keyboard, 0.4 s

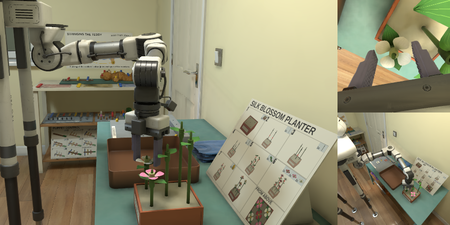R -50 319 810, 0 100 0, 84 0 -55, 55. Base. Camera 466, 1 23 97, 100 -2 0

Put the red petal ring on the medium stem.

> r19 w1
